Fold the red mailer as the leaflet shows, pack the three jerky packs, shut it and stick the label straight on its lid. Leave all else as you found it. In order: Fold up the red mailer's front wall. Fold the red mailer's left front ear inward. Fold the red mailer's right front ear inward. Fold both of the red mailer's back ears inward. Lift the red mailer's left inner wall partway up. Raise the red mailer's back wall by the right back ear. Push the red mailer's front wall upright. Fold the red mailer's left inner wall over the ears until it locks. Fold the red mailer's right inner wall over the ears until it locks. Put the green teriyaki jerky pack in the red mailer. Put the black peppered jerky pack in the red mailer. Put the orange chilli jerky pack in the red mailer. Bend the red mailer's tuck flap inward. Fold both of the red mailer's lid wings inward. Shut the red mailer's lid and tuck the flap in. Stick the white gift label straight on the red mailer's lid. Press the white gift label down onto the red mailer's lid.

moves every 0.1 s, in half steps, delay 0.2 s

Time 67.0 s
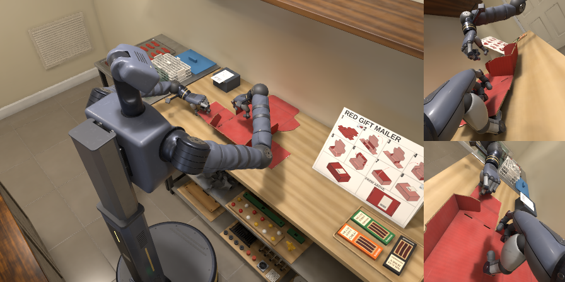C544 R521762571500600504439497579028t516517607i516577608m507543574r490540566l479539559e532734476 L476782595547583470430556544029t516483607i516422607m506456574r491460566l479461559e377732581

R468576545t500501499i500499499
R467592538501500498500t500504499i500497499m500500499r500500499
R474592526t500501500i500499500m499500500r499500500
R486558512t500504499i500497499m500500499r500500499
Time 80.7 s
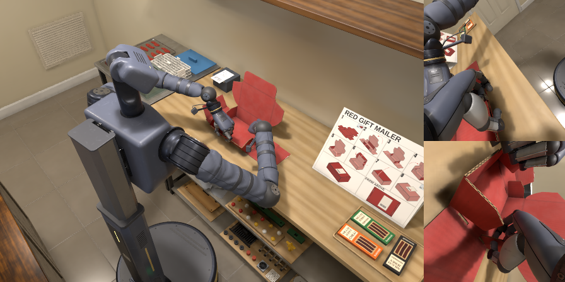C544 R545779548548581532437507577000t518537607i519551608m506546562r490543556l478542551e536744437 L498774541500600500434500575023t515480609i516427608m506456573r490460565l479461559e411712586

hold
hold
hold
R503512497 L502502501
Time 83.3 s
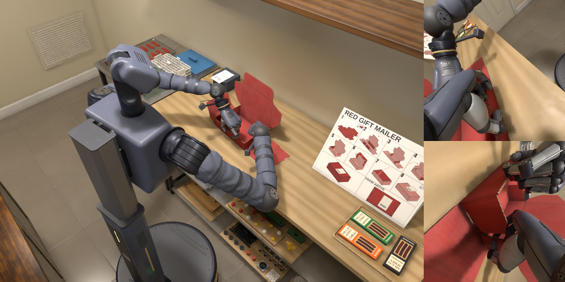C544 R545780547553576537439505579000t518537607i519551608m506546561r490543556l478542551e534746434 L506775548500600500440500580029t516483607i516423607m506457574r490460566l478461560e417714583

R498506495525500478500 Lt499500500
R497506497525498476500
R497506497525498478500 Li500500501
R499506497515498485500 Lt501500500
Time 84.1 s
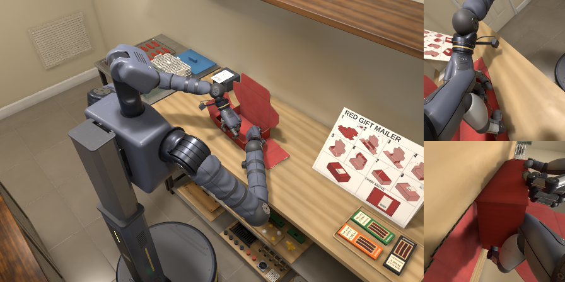C544 R545779547567553553439497579000t518537607i519550608m506546561r490543556l478542551e526752424 L506775547500600500440500580029t516483607i516423608m506457574r490460566l478461560e418714582

hold
R500512500504504495500 L507500503
R500514500504510495500 L513500505
R500514500503512493500 L516500504
R501512498503512493500 L516500504i499499501
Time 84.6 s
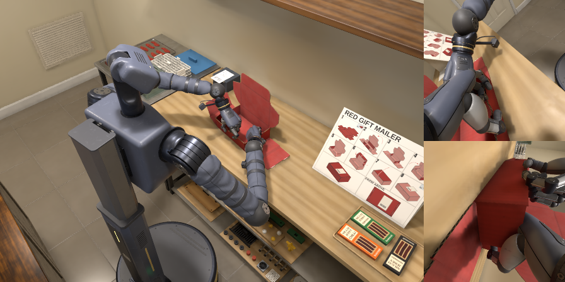C544 R545779547567553552440497580000t518537607i519550608m506546561r490543556l478542551e525753424 L507775548500600500440500580029t516483607i516423607m506457574r490460566l478461560e418714582

hold
R498510499504502495500 Li499498501
L504502502
Rt503523482 Li499497500
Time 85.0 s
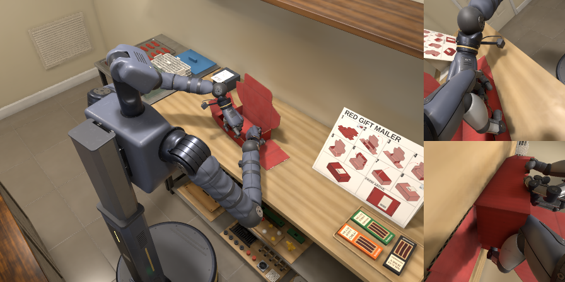C544 R545780547571553547446498584000t518537607i519550608m506546561r490543556l478542551e520757426 L509774548500600500440500580028t516483607i517424607m506457574r490460566l478461560e420714581

hold
R498510499504504495500 L508500501
R498510499504510495500 L512500503i499497500
R498510499502512494500 L514500504i498497501
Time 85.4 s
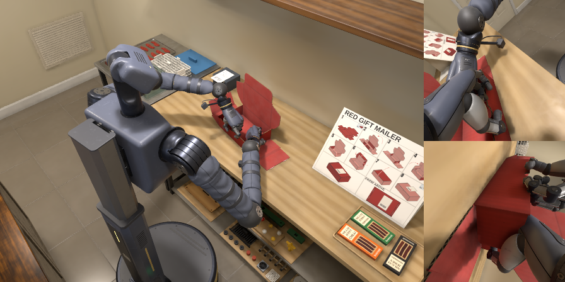C544 R546780547571553547447497584000t519537607i519550608m506546561r490543556l478542551e520758426 L509774548501600500440500580028t516483607i516424607m506457574r490460566l478461560e420714581

R496510498502512494500 L514500504
hold
hold
R496508498
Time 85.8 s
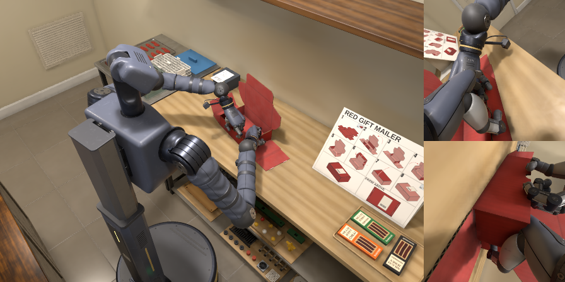C544 R546780547575552541454497589000t519537607i519550608m506546562r490543556l478542551e514762428 L511774549500600500440500580028t516483607i516423608m506457574r490460566l478461560e422714580

hold
Li498497500
R495508502 L503500503 B500500499
R493508501 L501500503 B501500497
R492508503 L501500503 B501500494
R491508505502498496500 L498500504500496500500 B501500491
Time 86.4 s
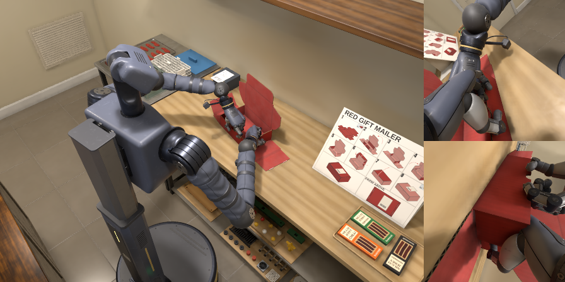C544 R546780547575552541454497589000t519537607i519550608m506546562r490543556l478542551e513762428 L511774549500600500441500580028t516483607i516423608m506457574r490460566l478461560e422714580

R489508506 L496500505i499496500 B501500489
R486508507503496497500 L493500508499494502500 B502500487
R482508512 L487500510499494502500e487490510 B502500485
R481508516501494496500 L485502511500494500500 B502500484
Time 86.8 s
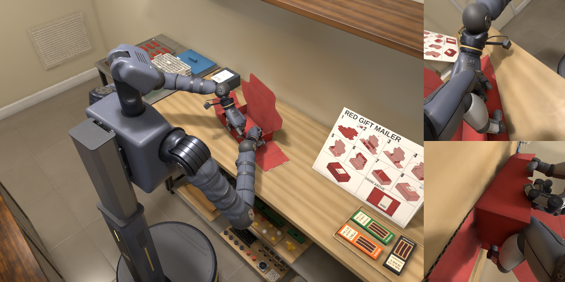C544 R547780545576552539455498589000t519537607i519550608m506546562r490543556l478542551e512762427 L512774548501600500442500581029t516483607i516422608m506457574r490460566l478461560e423714581

R479508518501494496500 L484502515500492500500m500499501 B503500482
R476508521501494496500 L479502516499492502500 B503500481
R475508525501492496500 L479502518499492502500i498498499 B503500479
R472508527501490496500 L477502520499492502500 B503500478
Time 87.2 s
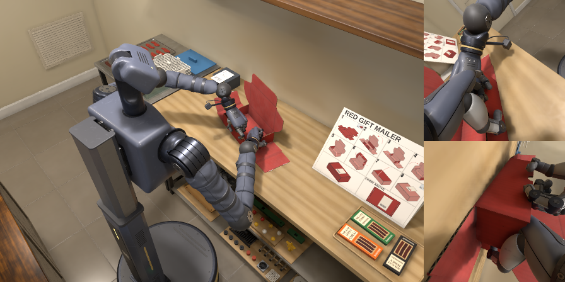C544 R548780543577552538457497590000t519537607i519550608m506546562r490543556l478542551e511763426 L513774547501600500442501582029t516483607i516422608m506457574r490460566l478461560e426713584

R471508527503490497500 L475500520502490501500i498499500m500500501 B503500478
R469508529503490497500 L473502523502490501500m500500502 B503500478
R467508532501490496500 L471502525499490502500 B504500477
R467508533501490496500 L471502526500490502500 B504500476
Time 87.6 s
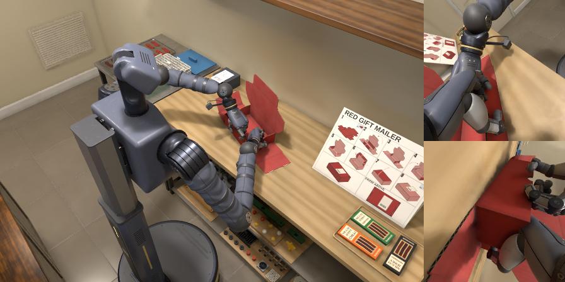C544 R549780542577552538457497590000t519537607i519550608m506546562r490543556l478542551e510763425 L514774546501600500443500582029t516483607i516422607m506456574r490460566l478461560e428713588

R468508532503490497500 L474502525500490500500 B503500476
R469508532503490496500 L472502525500490500500e464490517 B503500477
R467508532503490496500 L471502525500490502500 B504500478
R468508533502490498500 L471502525500490502500 B503500479
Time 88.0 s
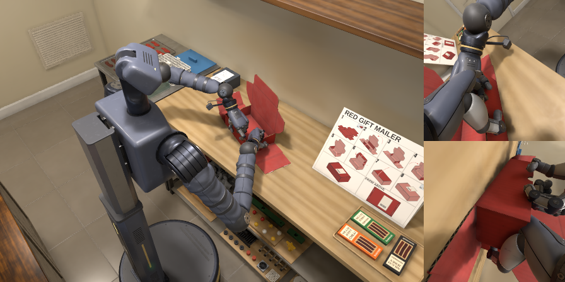C544 R549780541577552537458498591000t519537607i519550608m506546562r490543556l478542551e508764425 L515774545501600500444500583029t516483607i516423607m506457574r490460566l478461560e430712593

R468508534503490496500e489506521 L474502526500488502500 B503500480
R469508532503490496500e489506521 L474502525500490502500 B503500481
R470508531502490498500e494504517 L475500523500490500500 B503500483
R473508529502490496500e494504515 L477500524500490500500m499500500 B502500485
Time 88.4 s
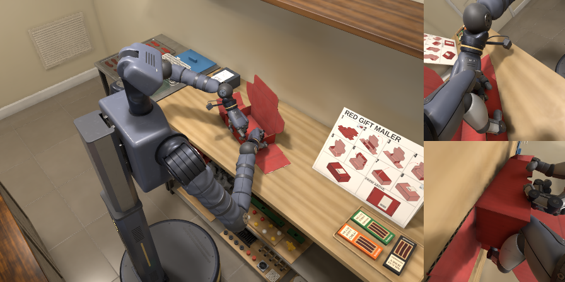C544 R549780542577552537458497591000t519537607i519550608m506546562r490543556l478542551e507764426 L514774545501600500443500582029t516483607i516422607m506457575r490460566l478461560e431710596

R475508528502490496500 L480500522500492502500 B502500487
R476508524502492496500 L482500521500492500500m500500499 B502500488
R480508523502494496500 L485500519500492500500i499500500 B501500490
R483508519502494496500 L489498517 B501500493
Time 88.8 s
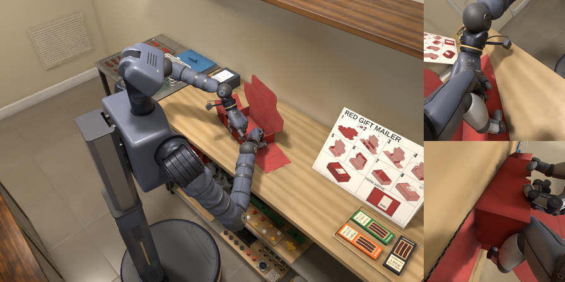C544 R548780543577552538457497590000t519537607i519550608m506546562r490543556l478542551e506764427 L514775546500600500443500582029t516483607i516422608m506456575r490460566l478461560e432710599

R483508515502494496500 L489498515500494500500 B501500496
R485508513 L493498514i499501500 B500500498
R489508511502496498500 L495498512498496500500
R492508508 L498498508498496500500
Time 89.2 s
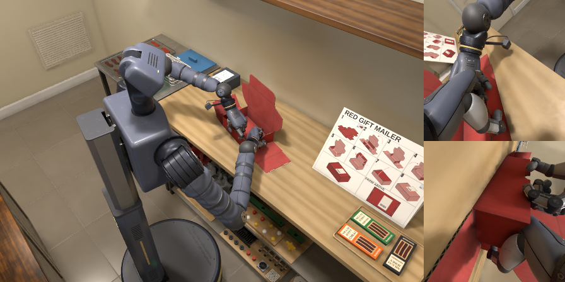C544 R547780544576552539456498590000t519537607i519550608m506546562r490543556l478542551e506764428 L513775547500600501442500581029t516483607i516422608m506456575r490460566l478461560e431709601

R494508504 L500500506
R494508504 L500500506
hold
hold
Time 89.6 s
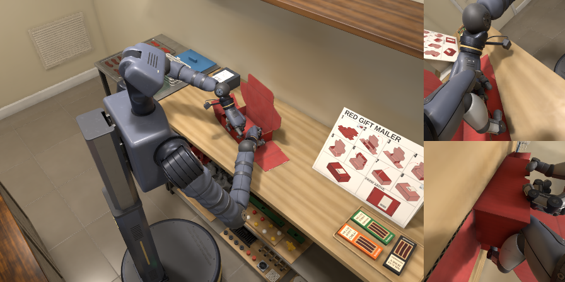C544 R546780546576552540455497589000t519537607i519550608m506546562r490543556l478542551e506764429 L512775548500600500441500581029t516483607i516422608m506456575r490460566l478461560e429709601

hold
Li499501499
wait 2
R500500500500500500500 L500500500500500500500 E509500
E533500
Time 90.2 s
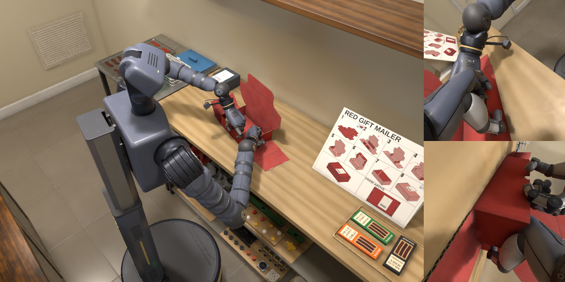C544 R546780546575552540454497589000t519537607i519550608m506546562r490543556l478542551e506764430 L511774548500600500441500581029t516483607i516423607m506456575r490460566l478461560e429709601

E564500
Rt502523482i505481484 E589500
E596500
E582500
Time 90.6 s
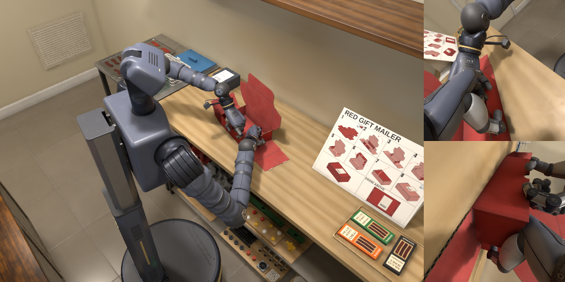C544 R546780546575553540455497589000t519537607i519550608m506546562r490543556l478542551e506764430 L511775549500600500441500581029t516483607i516423607m506456575r490460566l478461560e429709601

Li499499500 E551500
hold
Li499499501
hold
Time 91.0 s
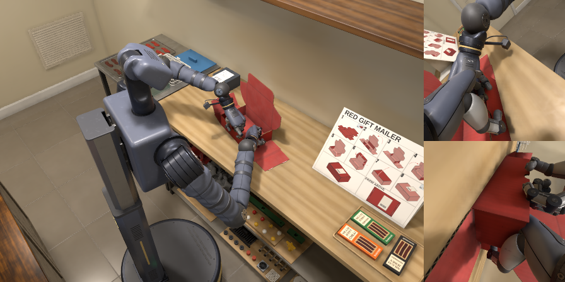C544 R546780546575552540454497589000t519537607i519550608m506546562r490543556l478542551e506764430 L511775548500600500441500581029t516483607i516423607m506456575r490460566l478461560e429709601

hold
hold
hold
L473496521500514500500
L447486543500524500500
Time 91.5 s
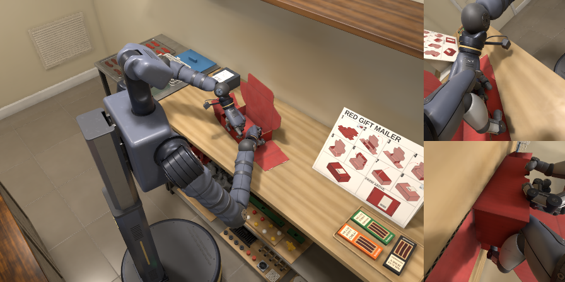C544 R546780546575552540454498589000t519537607i519550608m506546562r490543556l478542551e506764430 L511774548500600500441500581029t516483607i516423608m506456575r490460566l478461560e429709601

L442466558499518502500
L453446567i500500499
L467440576498498499500
L478446581495492497500
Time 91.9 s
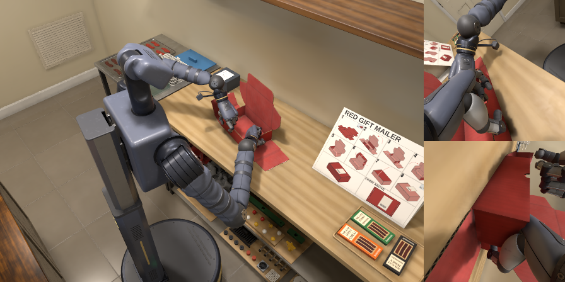C544 R546780546575552540454497589000t518537607i519550608m506546562r490543556l478542551e506764430 L501769559500600500451500587029t516483607i516422608m506456575r490460566l478461560e420707603

L494456588488484493500e456482503
L510466593484478488500e468486501
L521470595482474484500
L522474594481472486500
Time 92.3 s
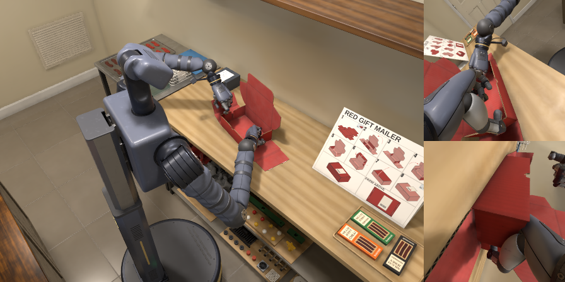C544 R546780546575552540454497589000t518537607i519550608m506546562r490543556l478542551e506764430 L498758577505600494444508582029t516483607i516422607m506456575r490460566l478461560e408702605

L517480593481472486500
L508486592482476484500
L488496594485484486500
L470510594487492487500
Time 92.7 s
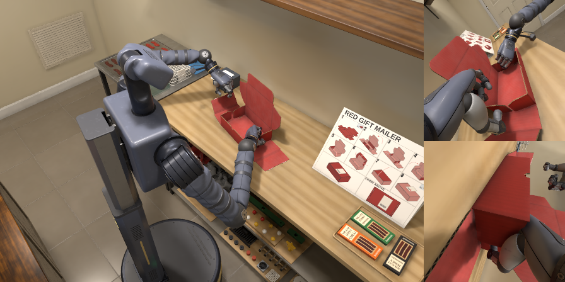C544 R546780546575552540454497589000t518537607i519550608m506546562r490543556l478542551e506764430 L503753597520596482431527567029t516483607i516422607m506456575r490460566l478461560e404703604

L459528588488498485500
L458542575488500485500
L469554549484500481500
L484564525480500476500e535570482
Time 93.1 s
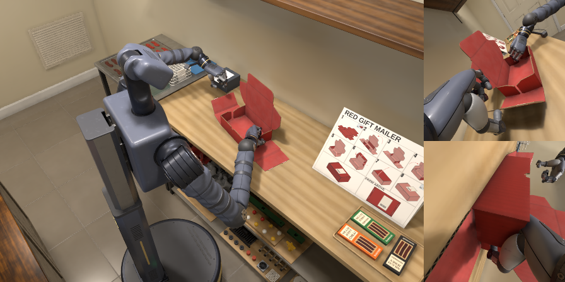C544 R546780546575552540454497589000t518537607i519550608m506546562r490543556l478542551e506764430 L496756617531591473431541559029t516483607i516422607m506456575r490460566l478461560e403707604

L494572510478500475500e551580475
L496574502477500476500e570576468
L498546499486500484500e554550477
L499518497e521518492
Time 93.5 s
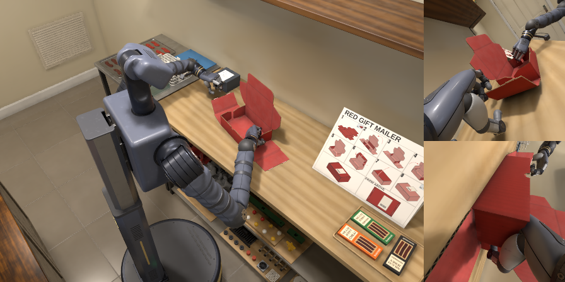C544 R546780546575552540454498589000t518537607i519550608m506546562r490543556l478542551e506764430 L493770622547578459441562551029t516483607i516422607m506456575r490460566l478461560e411721600

hold
hold
hold
L501500498500500500500
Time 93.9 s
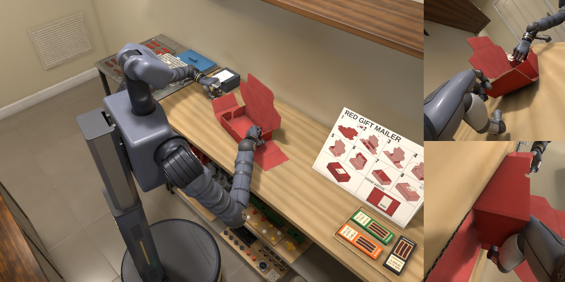C544 R546780546575552540455497589000t518537607i519550608m506546562r490543556l478542551e506764430 L493773621551574456444567549029t516483607i516422607m506456575r490460566l478461560e418727597

Rt501523481
R502502497502502497500 L499510502504500505500
R504504493504504493500 L498524503508500510500
R504504493503502492500 L496532502510500514500e499508494
R503504495501502494500 L497534501512500515500e494510494
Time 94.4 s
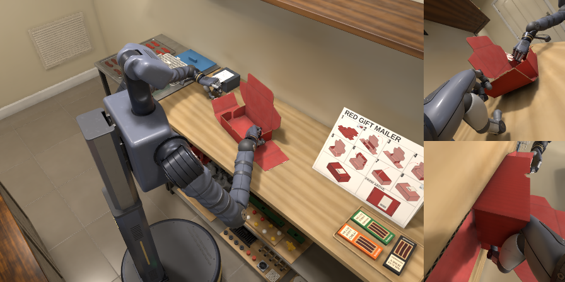C544 R546780546576552540455497589000t518537607i519550608m506546562r490543556l478542551e506764430 L493774621550576457443566549029t516483607i516422607m506456575r490460566l478461560e417727597

L509524482e480512494
L525508457502500501500
L532494442492498490500
L533488440482498479500e483540478
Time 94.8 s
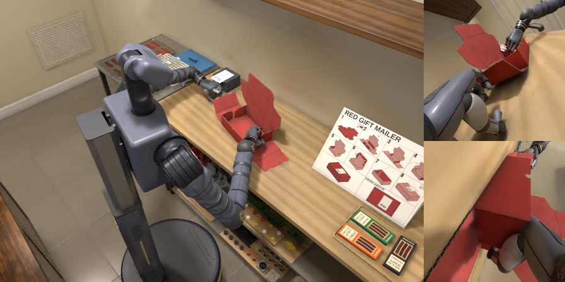C544 R546780546577550538457498590000t518537607i519550609m506546562r490543556l478542551e504765429 L493781620543582463438557554029t516483607i516422607m506456575r490460566l478461560e416729596

L533484443480500476500e499550468
L534482446482500477500e502546471
L524484461486500484500e501530479
L511494483i500500501
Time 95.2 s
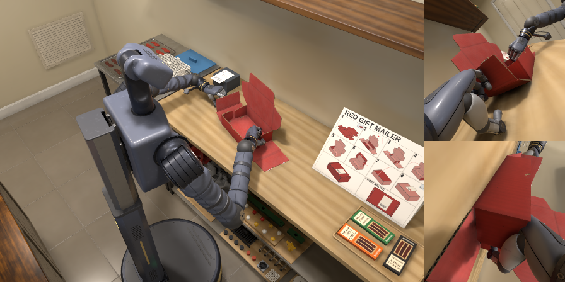C544 R546780545577550538457498590000t518537607i519550609m506546562r490543556l478542551e504765429 L500779608553572455445569547029t516483607i516422607m506456575r490460566l478461560e412736592

hold
hold
hold
hold
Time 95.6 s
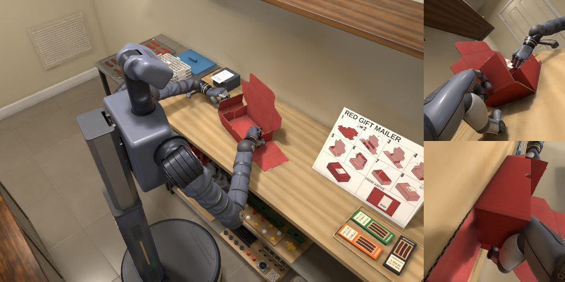C544 R546780545577550538457498590000t518537607i519550609m506546562r490543556l478542551e504765429 L504776602557566451450575542029t516483607i516423608m506456575r490460566l478461560e412740589

hold
L501498498
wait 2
L522490480498512499500
L543480461499526497500
L545478455502530501500
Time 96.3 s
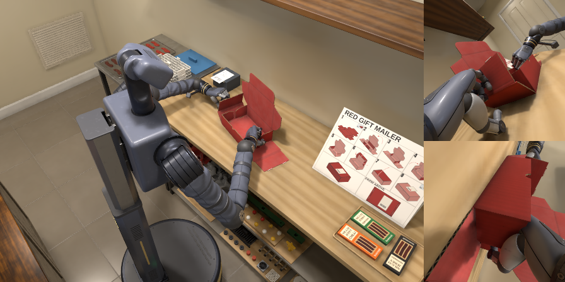C544 R546780545577550538457498590000t518537607i519550609m506546562r490543556l478542551e504765429 L504776602557566451450575542029t516483607i516423608m506456575r490460566l478461560e412740589

L534480457506528506500i500499500
R501504498503498495500 L524484461509526508500
L521488466514522508500
L517494468515518510500
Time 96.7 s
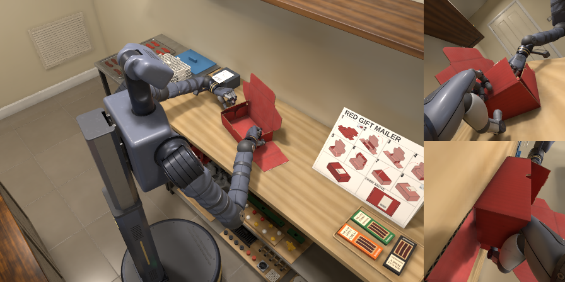C544 R546780545577551538457498590000t518537607i519550609m506546562r490543556l478542551e504765429 L511772593546567441459575552028t516483607i516423608m506456575r490460566l478461560e424738589

L515500469517516511500
L512506477524512515500
L508510484532506517500t500499500i500501500
L505512492534502517500e487478518
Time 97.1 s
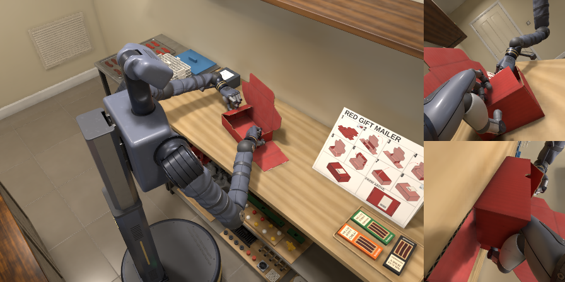C544 R546780545577550539456498590000t518537607i519550609m506546562r490543556l478542551e504765429 L514770586532576443463565566029t516483607i516423607m506456575r490460566l478461560e430735590

L503514492533502518500t499500500i500502501e489476517
L503514495533500518500t500496499i501504499m500500499r500500499l500500499
L501516498533500516500m500500498r500500498l501500498
L500514500533500516500t500495499i500503499m500500497
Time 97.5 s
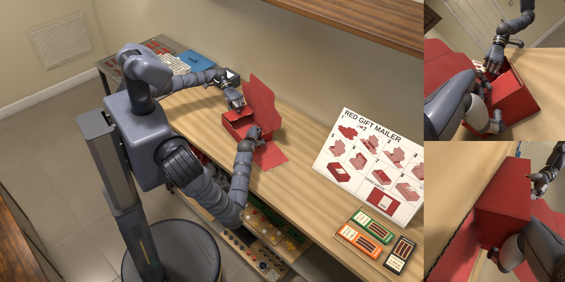C544 R546780545577550538457498590000t518537607i519550609m506546562r490543556l478542551e504765429 L515773585519591463458542581028t516483607i516424607m506456575r490460566l478461560e428731593

L500514500532500517500t500496500i500503500
L502512501532500517500r500500499l500500499
L500512500533500518500
L499510502534500517500
